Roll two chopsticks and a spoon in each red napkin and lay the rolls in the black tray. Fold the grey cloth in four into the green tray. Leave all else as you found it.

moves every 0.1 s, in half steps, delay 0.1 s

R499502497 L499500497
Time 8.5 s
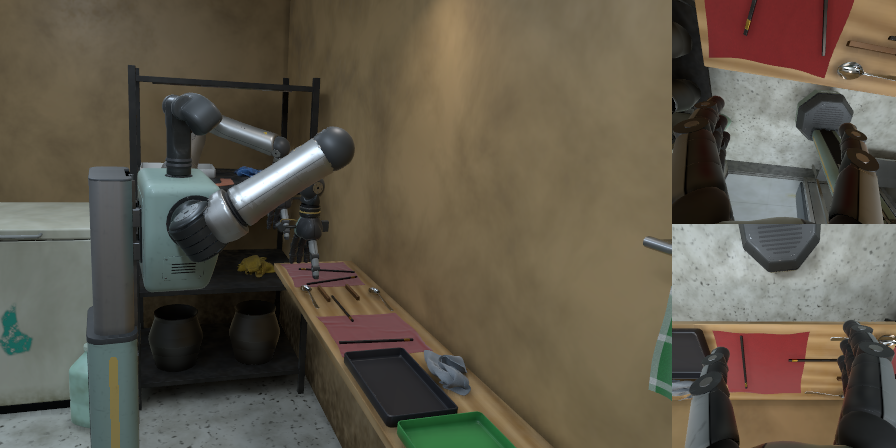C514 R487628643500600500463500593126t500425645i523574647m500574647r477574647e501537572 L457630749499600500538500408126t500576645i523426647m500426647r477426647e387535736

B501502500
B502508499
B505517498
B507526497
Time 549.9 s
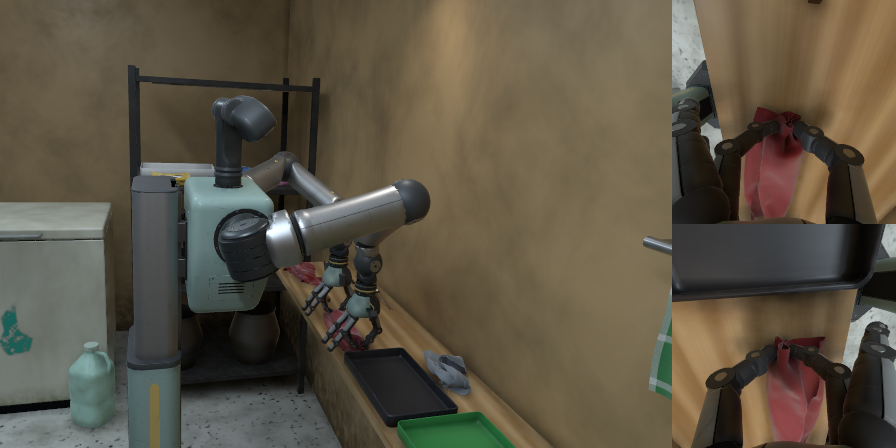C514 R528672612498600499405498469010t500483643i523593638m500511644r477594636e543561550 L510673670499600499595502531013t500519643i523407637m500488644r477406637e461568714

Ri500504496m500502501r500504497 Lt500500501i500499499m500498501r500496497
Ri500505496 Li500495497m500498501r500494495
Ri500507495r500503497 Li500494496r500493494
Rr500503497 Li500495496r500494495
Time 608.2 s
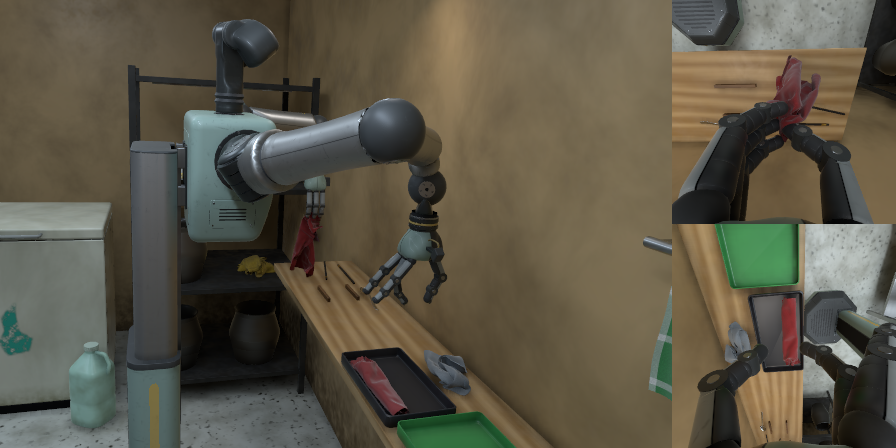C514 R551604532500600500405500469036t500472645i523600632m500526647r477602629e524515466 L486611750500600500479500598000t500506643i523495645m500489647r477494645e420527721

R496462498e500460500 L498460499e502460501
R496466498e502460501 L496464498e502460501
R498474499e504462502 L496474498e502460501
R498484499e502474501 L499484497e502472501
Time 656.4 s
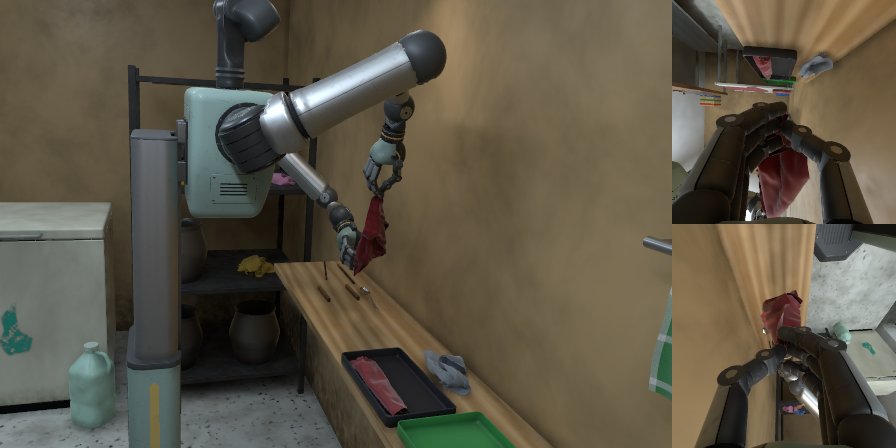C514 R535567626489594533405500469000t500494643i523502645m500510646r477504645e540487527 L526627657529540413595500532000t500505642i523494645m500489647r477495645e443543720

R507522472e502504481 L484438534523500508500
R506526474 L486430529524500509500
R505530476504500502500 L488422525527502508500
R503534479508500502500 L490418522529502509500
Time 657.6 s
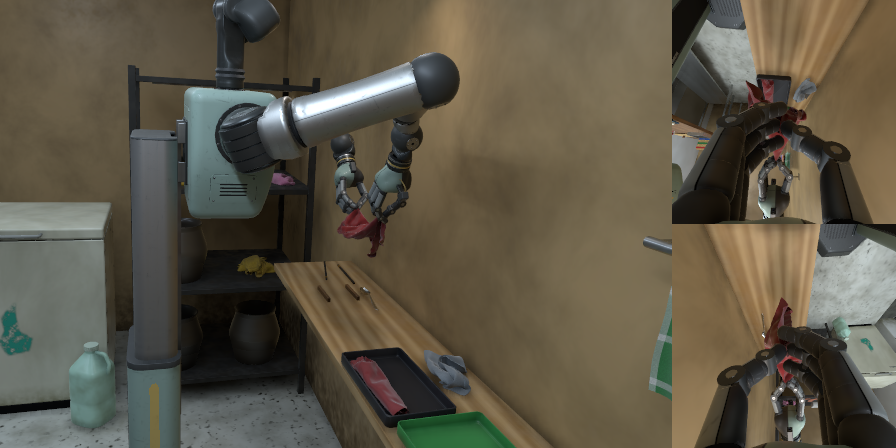C514 R538581616487591540405500469000t500494643i523502645m500510646r477504645e544498513 L520591673520577439595499531000t500505642i523494645m500489647r477495645e430522722

hold
R498500495 L498500495
R500500496 L498500495
L498500495
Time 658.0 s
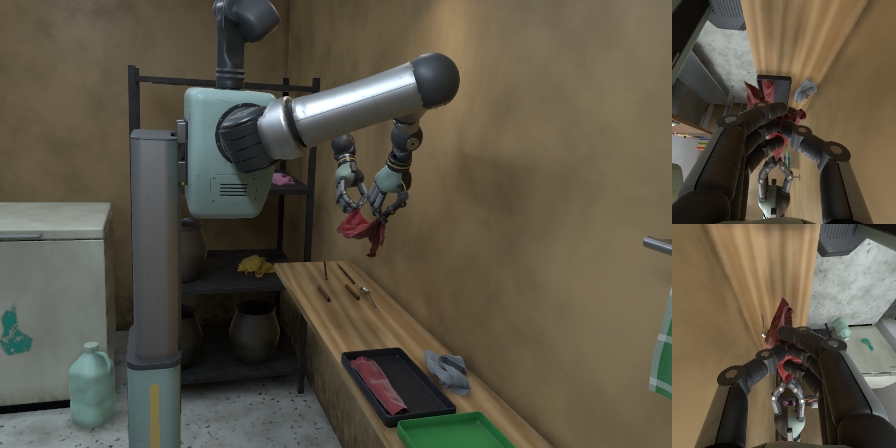C514 R538581616487591540405500469000t500494643i523502645m500510646r477504645e544498513 L520591672520577439595499531000t500505642i523494645m500489647r477495645e430522722

R499502497
hold
hold
hold
hold
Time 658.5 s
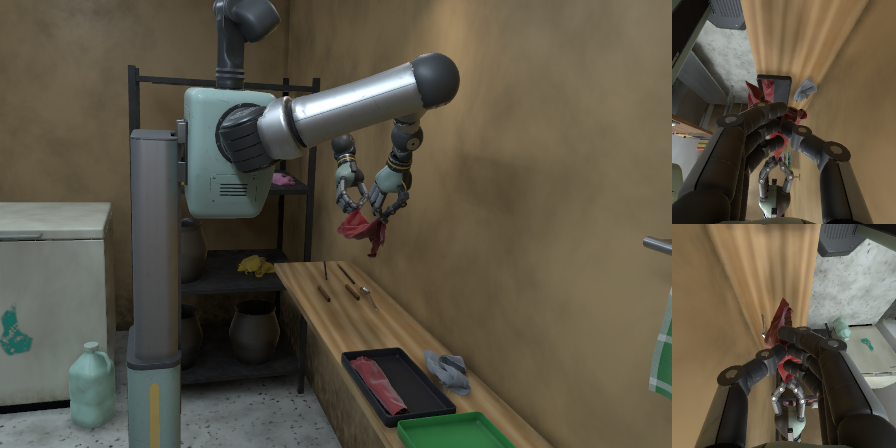C514 R538581616487591540405500469000t500494643i523502645m500510646r477504645e544498513 L520591672520577439595499531000t500505642i523494645m500489647r477495645e430522722

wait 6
Rt500501500i500503501m500496499r500502501
Rt500495502i500507502m500499500r500506502
Rt500492502i500510502m500502500r500508502
Rt500492502m500503500
hold
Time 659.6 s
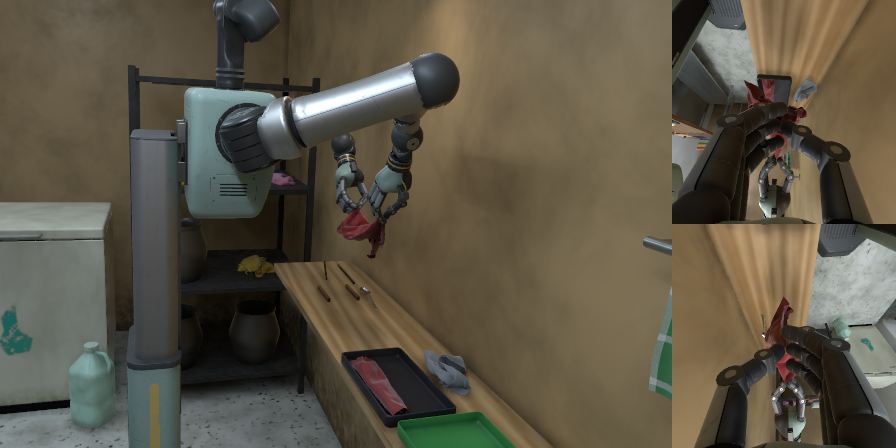C514 R538581616487591540405500469004t500489644i523510646m500511647r477510646e544498513 L520591672520577439595499531000t500505642i523494645m500489647r477495645e430522722

Rm500501500
Rt500499500 Lt500496499
Rt500498500i500502500m500502500r500502500
Rt500498500i500503500r500503500
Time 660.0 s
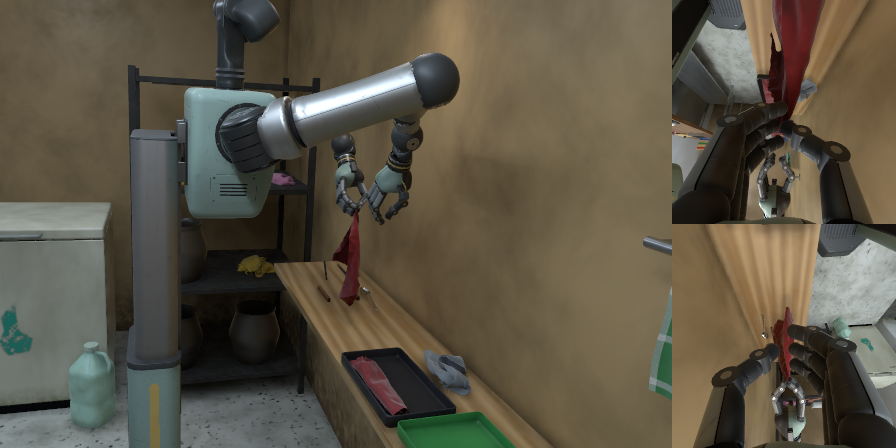C514 R538581616487591540405500469010t500485645i523513647m500513647r477513647e544498513 L520591672520577439595499531000t500505642i523494645m500489647r477495645e430522722

Rt500498500 Lm500506498r500501500
Lt500496498i500501500
Rt500498500i500502500m500502500r500502500
Rt500497500i500502500m500503500r500502500
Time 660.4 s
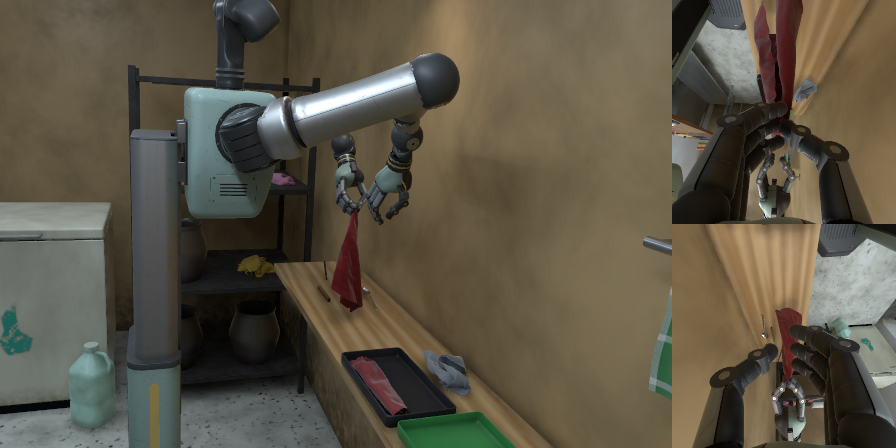C514 R538581616487591540405500469013t500484645i523515647m500515647r477515647e544498513 L520591672520577439595499531000t500504642i523495645m500489647r477495645e430522722

Ri500502500
hold
Rt500498500i500502500m500502500r500502500
Rt500497500i500503500m500503500r500503500
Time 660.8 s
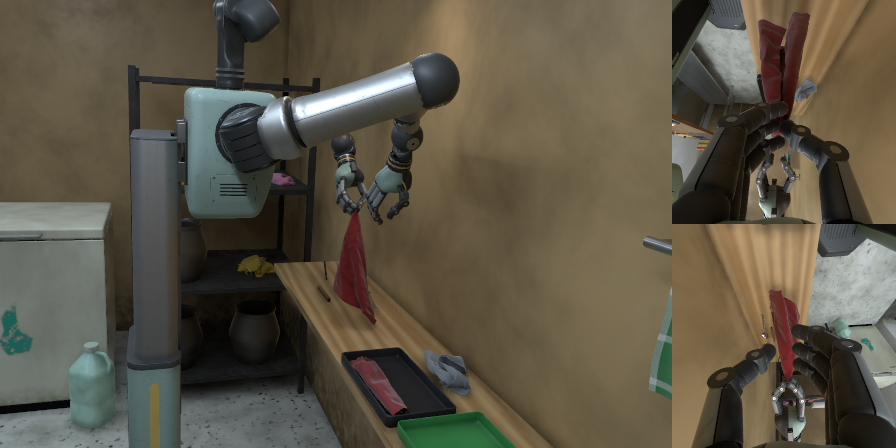C514 R538581616487591540405500469018t500481645i523517647m500517647r477517647e544498513 L520591672520577439595499531000t500504642i523495645m500489647r477495645e430522722

hold
hold
hold
hold
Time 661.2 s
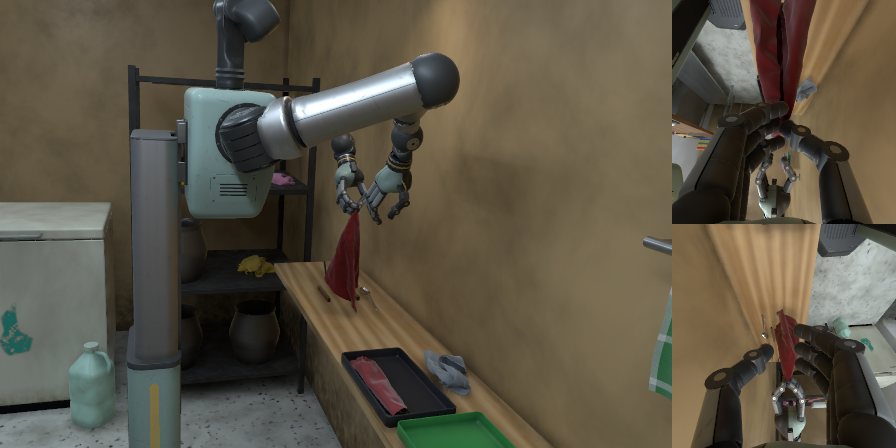C514 R538581616487591540405500469024t500479645i523520647m500520647r477520647e544498513 L520591672520577439595499531000t500504642i523495645m500489647r477495645e430522722

Rt500499500i500501500m500501500r500501500
R499504497 L499498497
R499508497504500500500t500498500i500502500m500502500r500502500
R497512496506500501500t500498500r500502500 L500496496502500501500
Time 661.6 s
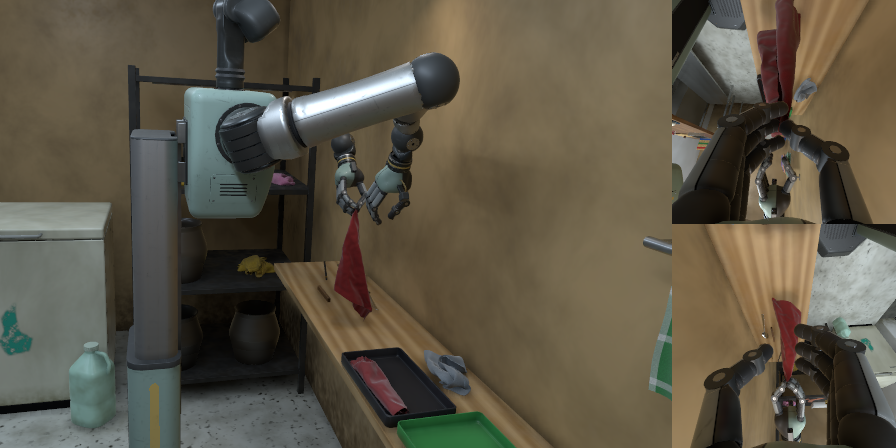C514 R538581616487590541405500469025t500478645i523521647m500521647r477521647e544499512 L520590672520577439595499531000t500504642i523495645m500489647r477495645e430521722

R498516495507500503500 L500492496504500502500
R498518495509500504500t500498500i500502500m500502500r500502500 L501488494504500502500
R498522495510500502500 L501488494505500503500
R500526496512500503500t500497500i500503500m500503500r500503500 L501486494506500501500
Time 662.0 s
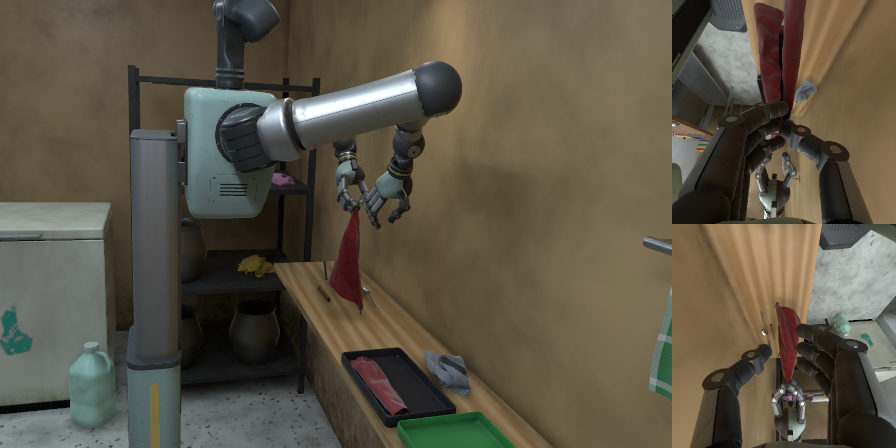C514 R538584616485588545405500469029t500476645i523522647m500522647r477522647e545502509 L521589672519578441595500531000t500504642i523495645m500489647r477495645e431521722

R501530494514500504500t500498500i500501500m500501500r500501500 L501484494506500501500
R500532496515500505500t500497500i500503500m500503500r500503500 L502484492507500503500
R500534496518500504500t500499500i500501500m500501500r500501500 L503482493507500503500
R501538494518500504500t500497500i500503500m500503500r500503500e500542467 L503480493508500502500
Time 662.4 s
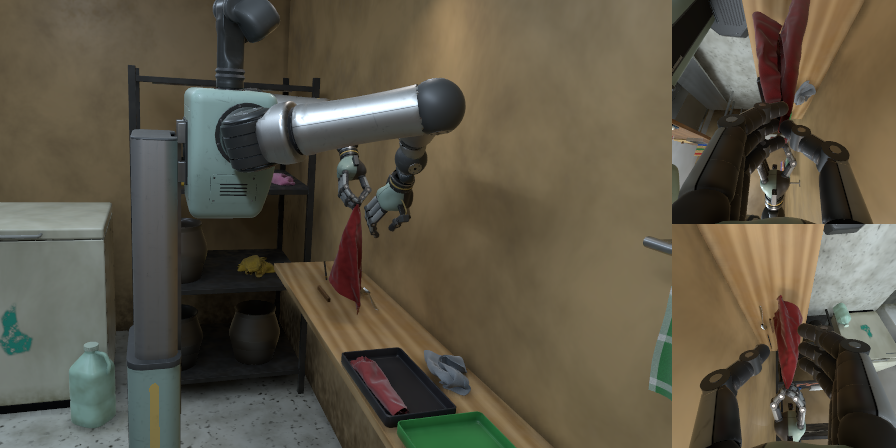C514 R538591616482582555405500469034t500473645i523525647m500525647r477525647e546513502 L521585671518582445595500531000t500504642i523495645m500489647r477495645e433518722

R499540493519500507500t500499500i500501500m500501500r500501500e498542466 L502480490508500502500
R498540495519500507500t500497500i500503500m500503500r500503500 L502480492508500502500
R500540496520500505500t500499500i500501500m500501500r500501500 L503480493508500502500
R500542496520500505500t500496499i500503499m500503499r500503499 L502480492509500504500
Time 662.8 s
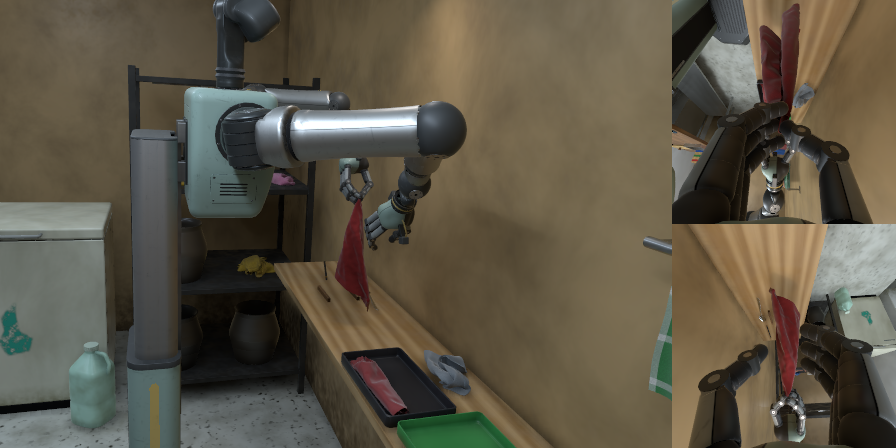C514 R539598615479574564405500469038t500472645i523527647m500527647r477527647e546520497 L522581670517585449595499531000t500504642i523495645m500489647r477495645e435515721

R503542495519500507500t500499499i500501499m500501499r500501499 L502478490509500504500
R503542495519500507500t500496500i500504500m500503500r500504500 L504476491510500502500
R500542496520500505500t500498500i500502500r500502500 L503478493508500502500
R500542496520502505500t500496500i500504500m500504500r500504500 L502480492507500503500
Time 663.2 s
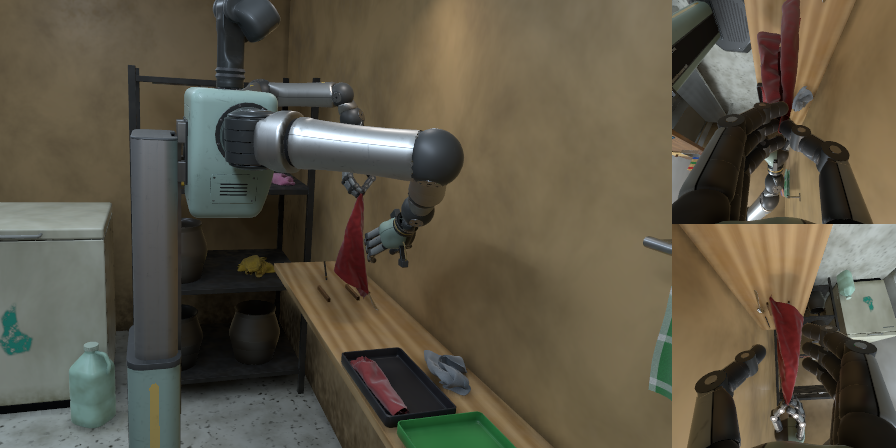C514 R539608615475561575405500469043t500469645i523530647m500530646r477530647e544534490 L524575668515589456595499531000t500504642i523495645m500489647r477495645e440510719

R498540495519502507500t500498500i500502500m500502500r500502500 L503480493507500503500
R500540496519500507500t500497500i500503500m500503500r500503500 L503480493508500502500
R502536496518500504500 L502482492508500502500
R500534496516500503500t500497500i500503500m500503500r500503500 L501482494507500503500
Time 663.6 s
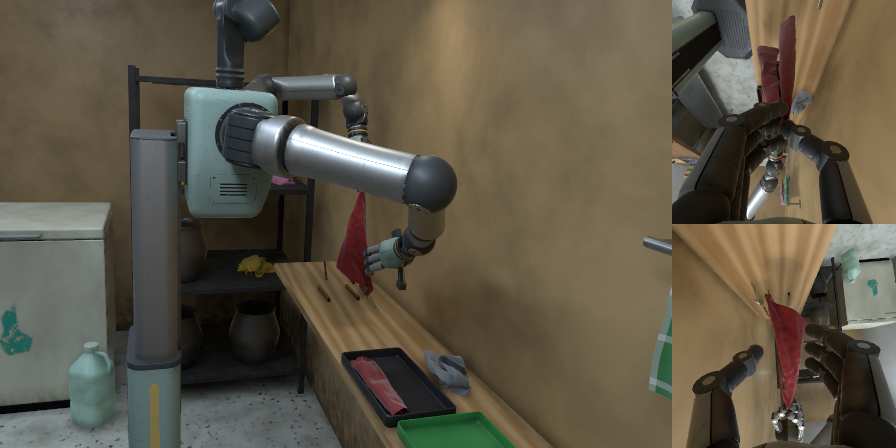C514 R540616614473550582405500469048t500466645i523532646m500532647r477532647e543542488 L524571667514591460595499531000t500504642i523495645m500489647r477495645e443507718

R499534497515500505500 L501484494507502503500e514472489
R499530497514500504500t500497500i500503500m500503500r500503500e496530505 L501486494505500503500e512472488
R499526497512500503500e496524505 L501486494506500501500e510476489
R499524497512502503500t500497500i500503500m500503500r500503500e495522502 L500488496
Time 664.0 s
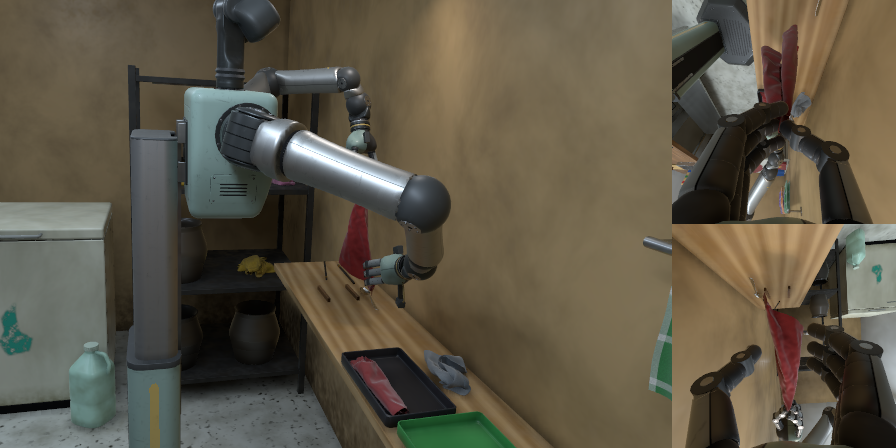C514 R540623614471540587405500469054t500464645i523535646m500535647r477535647e541550488 L525567666511593465595500531000t500504642i523495645m500489647r477495645e446502716

R499518497t500497500e495520502 L500492496504500502500
R499510497504500502500e497510501
hold
hold
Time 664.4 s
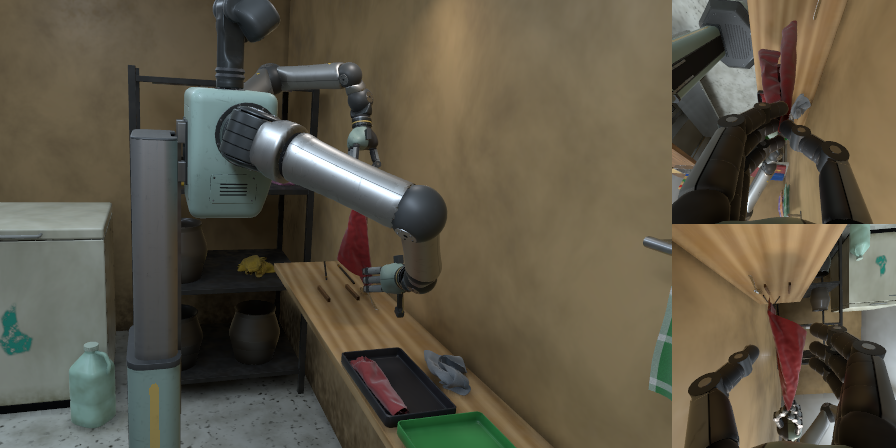C514 R540626613471534589405500469059t500461645i523538646m500538646r477538647e540554489 L526565665511594468595500531000t500504642i523495645m500489647r477495645e447499715

hold
hold
hold
R499500502 L497502501
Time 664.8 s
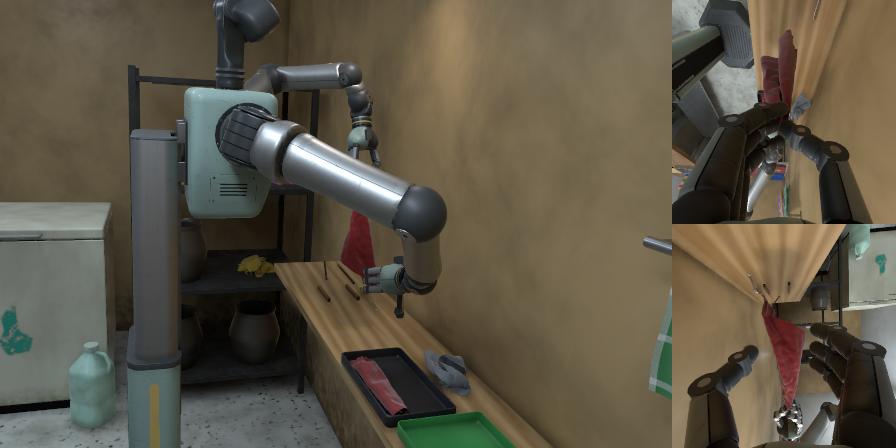C514 R540626613471534589405500469059t500461645i523538646m500538646r477538647e540554489 L526565665511594468595500531000t500504642i523495645m500489647r477495645e447499715

R498500504
L497502501
hold
hold
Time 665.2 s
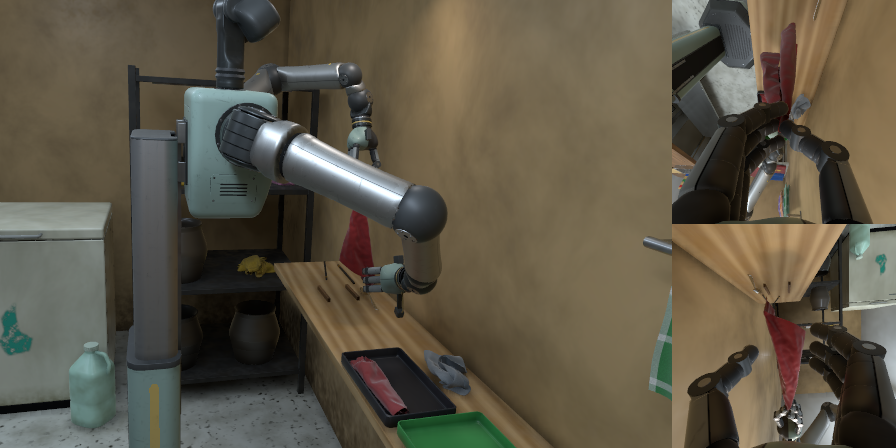C514 R540626614471534589405500469059t500461645i523538646m500538646r477538647e540554489 L526566666511594468595500531000t500504642i523495645m500489647r477495645e447499715

hold
hold
hold
hold
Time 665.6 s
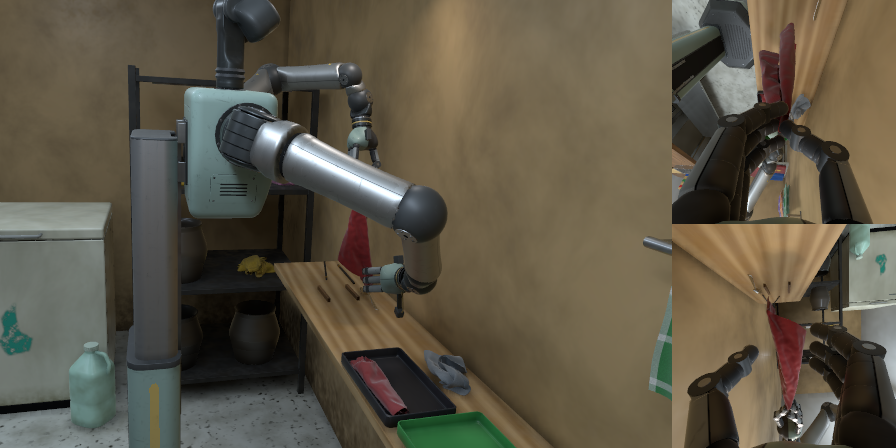C514 R540626614471534589405500469059t500461645i523538646m500538646r477538647e540554489 L526566666511594468595500531000t500504642i523495645m500489647r477495645e447499715

hold
hold
hold
hold
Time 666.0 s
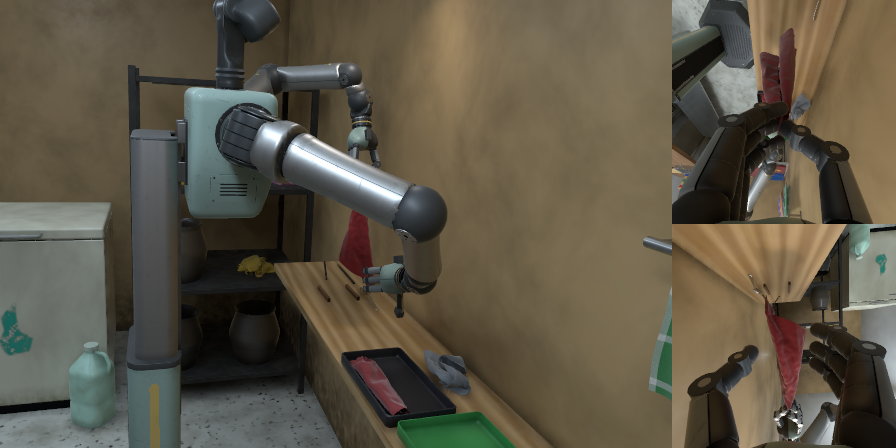C514 R540626614471534589405500469059t500461645i523538646m500538646r477538647e540554489 L526566666511594468595500531000t500504642i523495645m500489647r477495645e447499715

hold
hold
hold
hold
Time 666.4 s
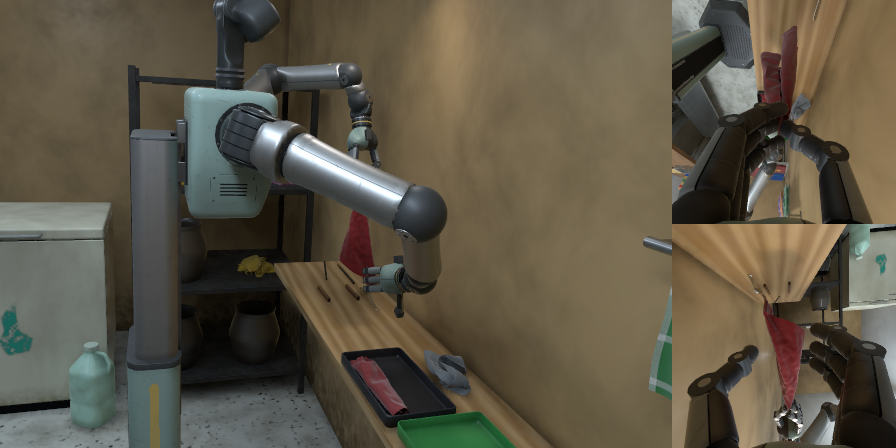C514 R540626614471534589405500469059t500461645i523538646m500538646r477538647e540554489 L526566666511594468595500531000t500504642i523495645m500489647r477495645e447499715

hold
hold
hold
hold
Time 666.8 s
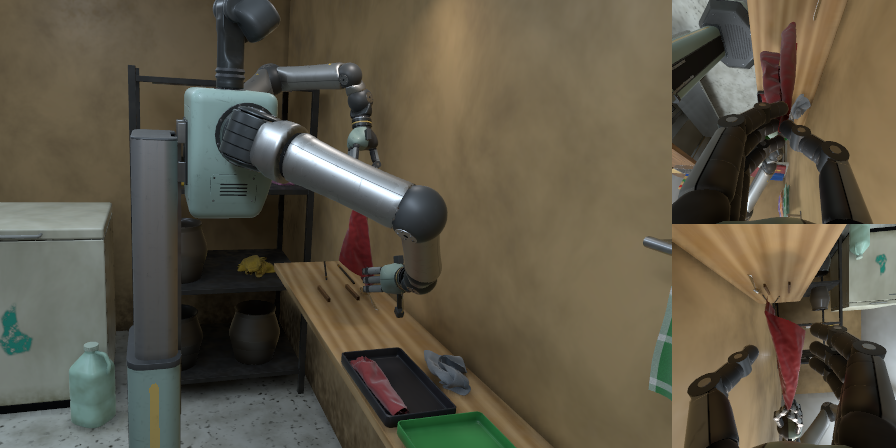C514 R540626614471534589405500469059t500461645i523538646m500538646r477538647e540554489 L526566666511594468595500531000t500504642i523495645m500489647r477495645e447499715

hold
hold
hold
hold
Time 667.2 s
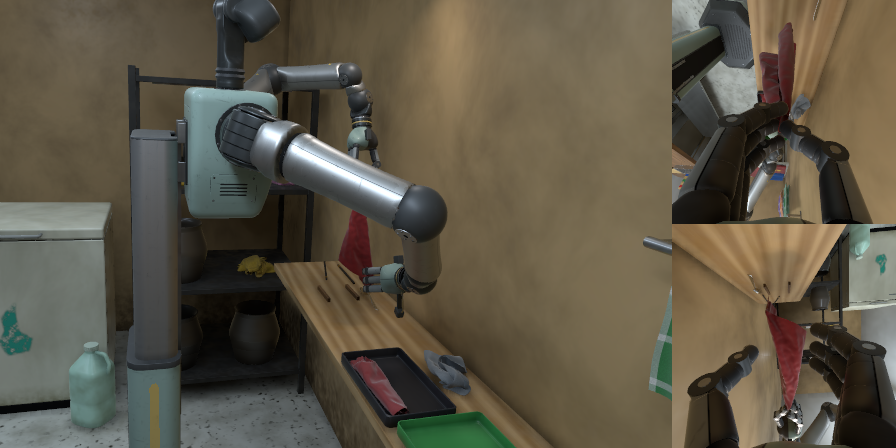C514 R540626614471534589405500469059t500461645i523538646m500538646r477538647e540554489 L526566666511594468595500531000t500504642i523495645m500489647r477495645e447499715

hold
hold
hold
hold
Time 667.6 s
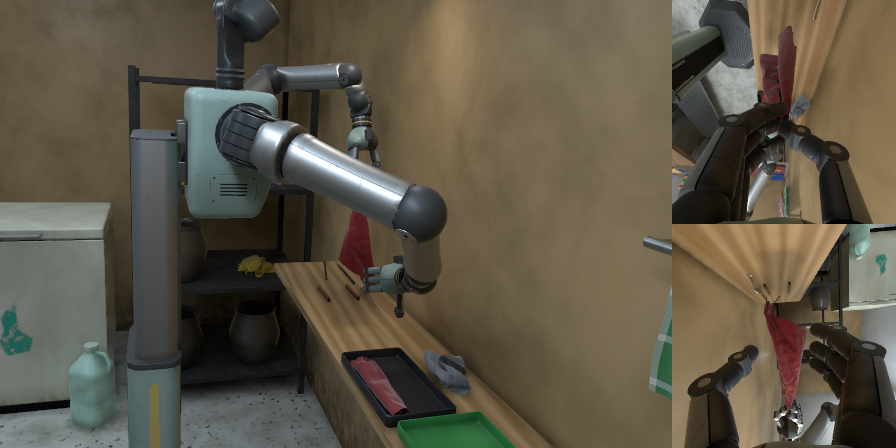C514 R540626614471534589405500469059t500461645i523538646m500538646r477538647e540554489 L526566666511594468595500531000t500504642i523495645m500489647r477495645e447499715

hold
hold
hold
hold
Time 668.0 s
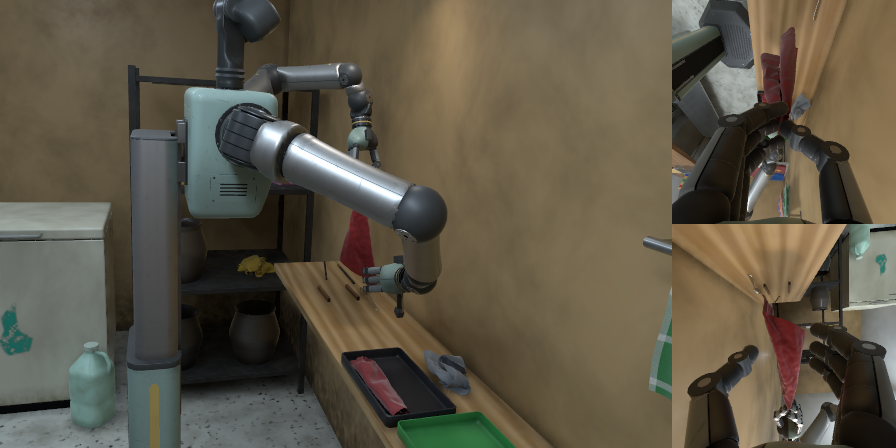C514 R540626614471534589405500469059t500461645i523538646m500538646r477538647e540554489 L526566666511594468595500531000t500504642i523495645m500489647r477495645e447499715

hold
hold
hold
hold
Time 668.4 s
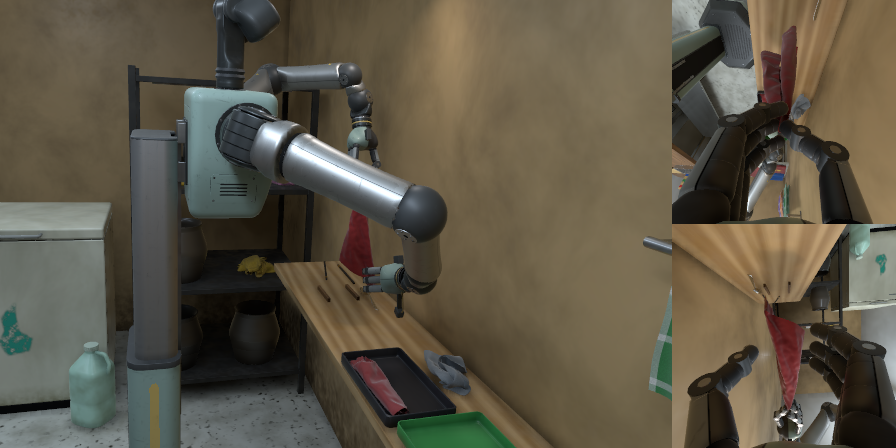C514 R540626614471534589405500469059t500461645i523538646m500538646r477538647e540554489 L526566666511594468595500531000t500504642i523495645m500489647r477495645e447499715

hold
hold
hold
hold
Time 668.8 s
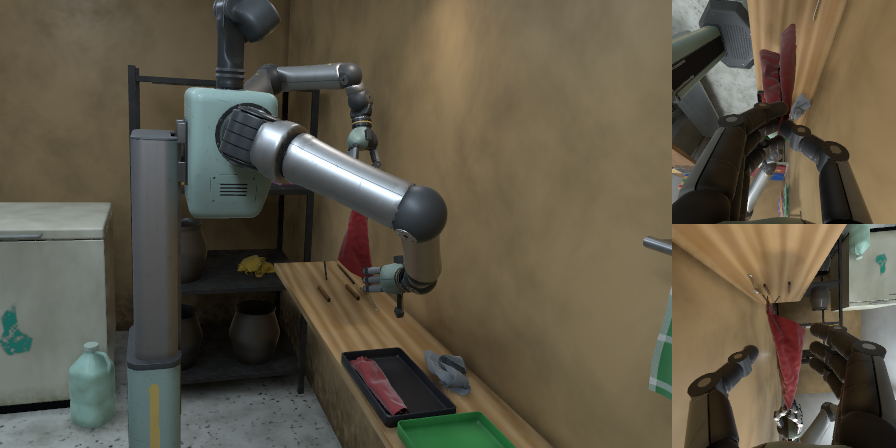C514 R540626614471534589405500469059t500461645i523538646m500538646r477538647e540554489 L526566666511594468595500531000t500504642i523495645m500489647r477495645e447499715

hold
hold
hold
hold
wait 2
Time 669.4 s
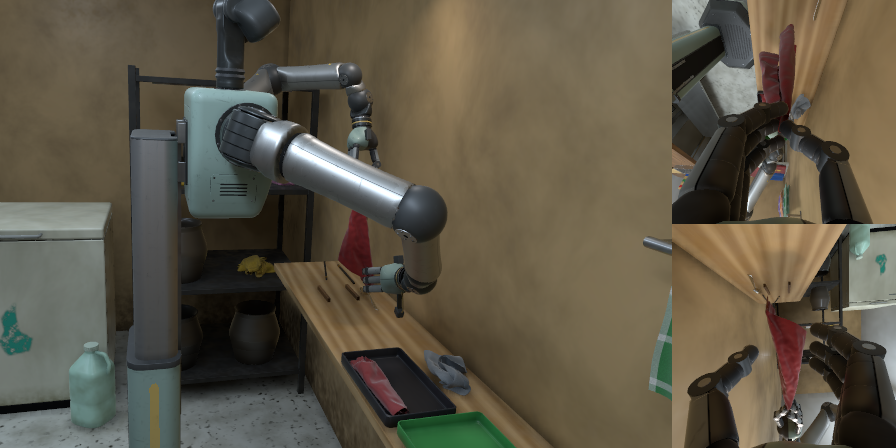C514 R540626614471534589405500469059t500461645i523538646m500538646r477538647e540554489 L526566666511594468595500531000t500504642i523495645m500489647r477495645e447499715

hold
hold
hold
hold
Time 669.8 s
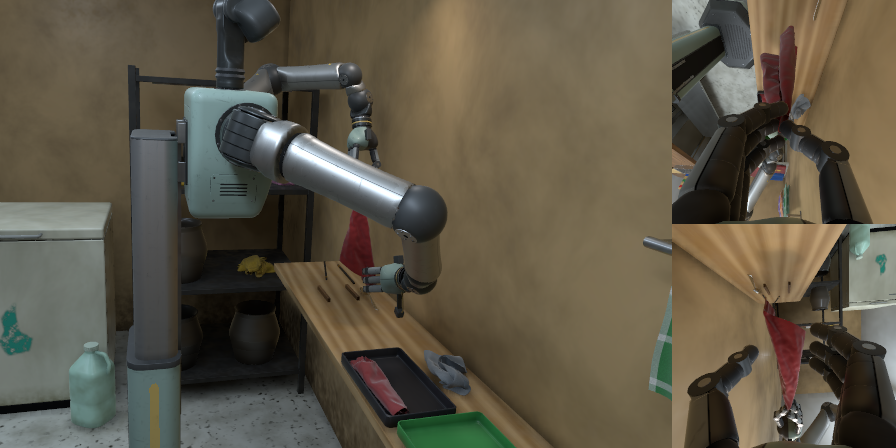C514 R540626614471534589405500469059t500461645i523538646m500538646r477538647e540554489 L526566666511594468595500531000t500504642i523495645m500489647r477495645e447499715

hold
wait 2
L498498499502494501500
L496496498502486501500
L497496496504480502500e493486497
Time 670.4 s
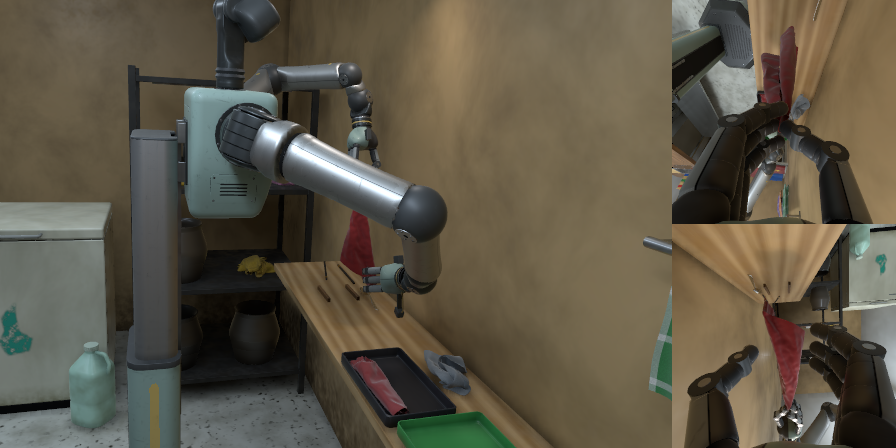C514 R540626614471534589405500469059t500461645i523538646m500538646r477538647e540554489 L526565666511594468595500533000t500504642i523495645m500489647r477495645e447499715

L497496496504478502500
L497494496504476502500e496484494
L496494498504474502500
L496494498504472502500
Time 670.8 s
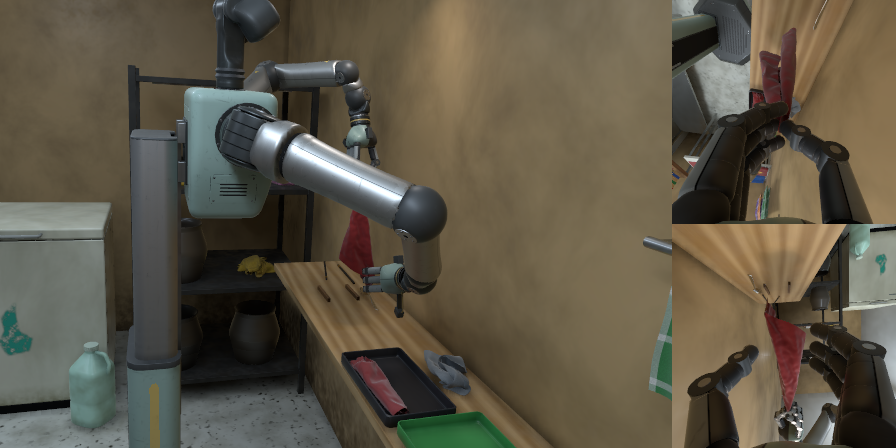C514 R540626614471534589405500469059t500461645i523538646m500538646r477538647e540554489 L526564666515595473588500548000t500504642i523495645m500489647r477495645e446497714

L496494498504470502500
L496494498504468500500
L497492496504468500500
L497492496503466499500e495480491
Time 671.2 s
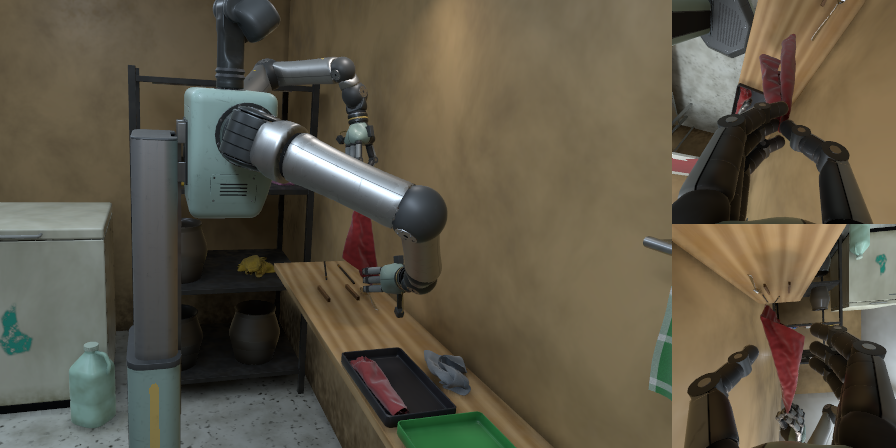C514 R540626614471534589405500469059t500461645i523538646m500538646r477538647e540554489 L526562666519596480575499566000t500504642i523495645m500489647r477495645e445496714

L497492496503466499500e493472488
L496492498503466499500e495478491
L496492498501464498500
L496492498502462496500
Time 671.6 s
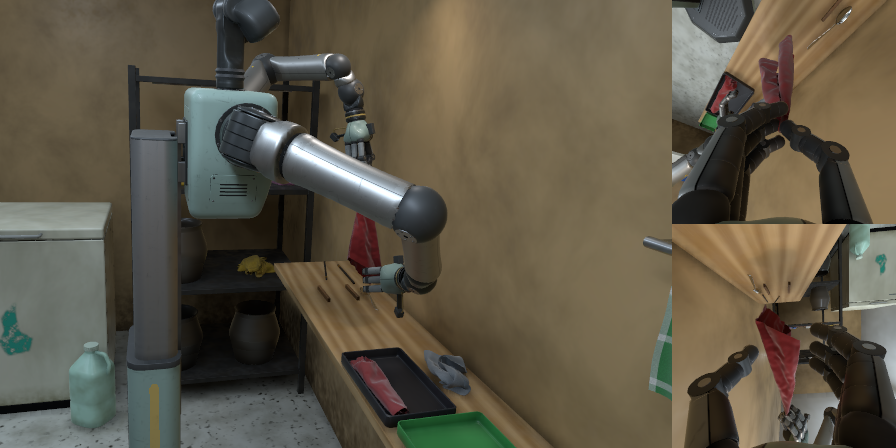C514 R540626614471534589405500469059t500461645i523538646m500538646r477538647e540554489 L526560666525596489552497585000t500504642i523495645m500489647r477495645e444491712

L496494498502464496500
L497494496500464496500e496480489
L497492496498464495500e492472485
L495490496499466493500e494478488
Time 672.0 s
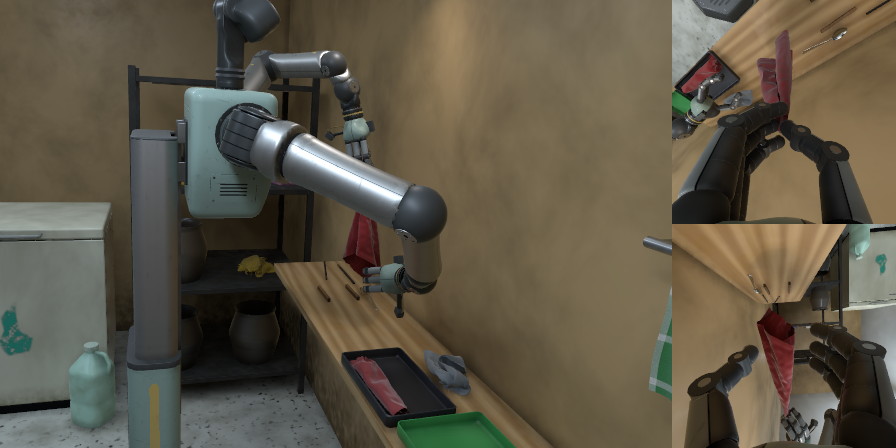C514 R540626614471534589405500469059t500461645i523538646m500538646r477538647e540554489 L526559666529596496529495596000t500504642i523495645m500489647r477495645e444489711

L495492497499466493500e502486492
L498494499499468493500e503490493
L498494499499468493500
L496494498497470492500
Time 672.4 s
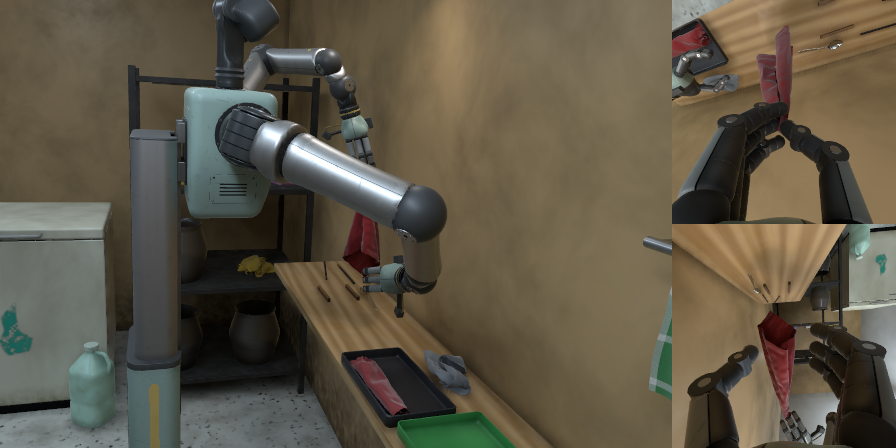C514 R540626614471534589405500469059t500461645i523538646m500538646r477538647e540554489 L525557666534594504503495600000t500504642i523495645m500489647r477495645e443485709

L497496496497474492500
L496496498499474493500
L496496498498476495500
L497496496496480494500
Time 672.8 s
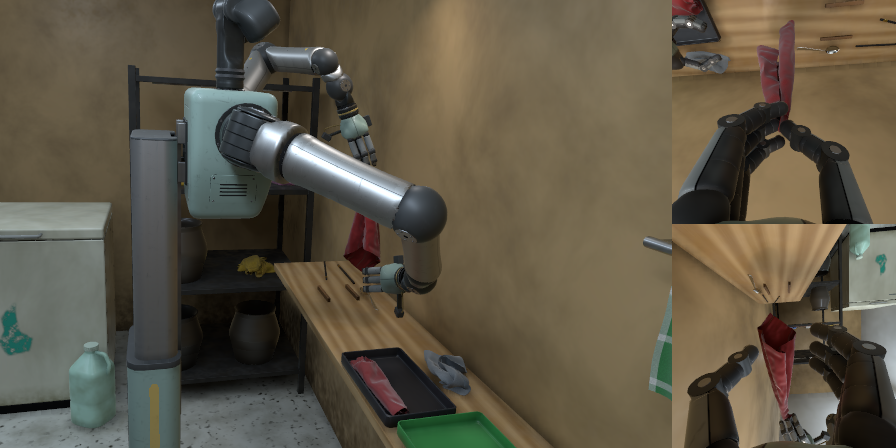C514 R540626614471534589405500469059t500461645i523538646m500538646r477538647e540554489 L525555666538592510481497598000t500504642i523495645m500489647r477495645e444484707

L498496499498484495500e496482489
L498498499499490497500
hold
L496502498
